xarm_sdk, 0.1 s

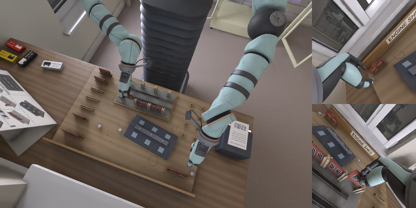R 494 -64 106, 8 3 -100, 100 -4 8, 0, tips 12 33 104, 17 44 105, 3 45 105. L 662 253 148, 0 0 -100, -100 0 0, 20, tips 13 -17 104, 13 -62 106, 6 -36 62. Base. Camera 770 132 758, -39 -9 -92, -33 94 4
right.set_servo_cartesian([494.5, -64.0, 106.2, 175.6, -1.7, 87.8])
right.set_gripper_position(0)
right.move_thumb(12.2, 33.3, 104.0)
right.move_index(17.0, 44.0, 105.3)
right.move_middle(3.2, 45.3, 105.1)
left.set_servo_cartesian([661.7, 253.0, 147.8, -179.8, 0.0, -90.1])
left.set_gripper_position(213)
left.move_thumb(12.7, -16.5, 104.3)
left.move_index(12.6, -62.1, 105.7)
left.move_middle(5.6, -36.5, 62.4)
base.move(0.0, 0.0, 0.0)

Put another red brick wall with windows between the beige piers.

right.set_servo_cartesian([494.5, -60.7, 92.0, 175.4, 1.1, 87.8])
right.move_thumb(13.6, 44.8, 99.8)
right.move_index(16.6, 36.7, 102.3)
right.move_middle(3.4, 42.3, 103.7)
left.set_servo_cartesian([662.0, 253.4, 147.4, -179.8, -0.1, -90.1])
left.set_gripper_position(219)
left.move_thumb(12.7, -16.1, 104.4)
left.move_index(12.5, -62.1, 105.7)
left.move_middle(5.6, -36.6, 61.8)
base.move(0.1, 0.0, 0.0)
